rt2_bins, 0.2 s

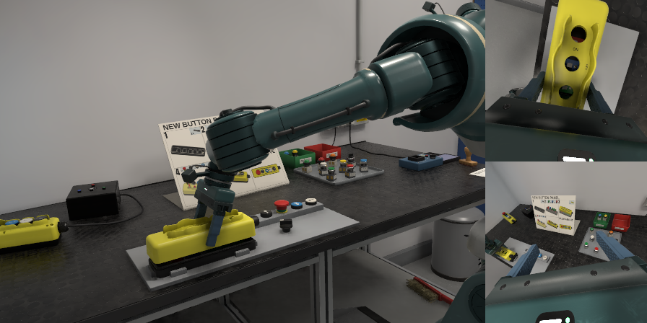R 428 -273 435, 82 35 -44, 39 -92 -1, 110. L 477 407 67, 6 36 -93, 99 -15 0, 74. Base. Camera -307 857 459, 78 -58 -24, -60 -79 -7

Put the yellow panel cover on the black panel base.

0 128 128 128 128 128 128 0 129 128 117 128 128 128 108 128 128 128
